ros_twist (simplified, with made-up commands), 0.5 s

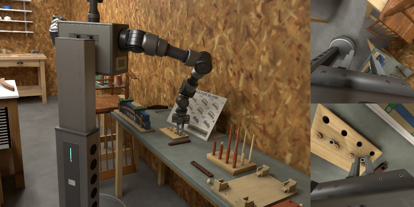R 325 -459 32, 0 0 -100, 22 -97 0, 16. L 448 316 307, 0 0 -100, 95 -32 0, 48. Base. Camera -1223 -903 667, 89 36 -27, 39 -92 5

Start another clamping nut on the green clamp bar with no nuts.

right_twist: {linear: {x: 0.000, y: 0.006, z: 0.059}, angular: {x: 0.00, y: 0.00, z: 0.04}}
right_gripper: {position: 0.000}
left_twist: {linear: {x: 0.000, y: 0.000, z: 0.000}, angular: {x: 0.00, y: 0.00, z: 0.00}}
left_gripper: {position: 0.048}
cmd_vel: {linear: {x: 0.000, y: 0.000}, angular: {z: 0.000}}
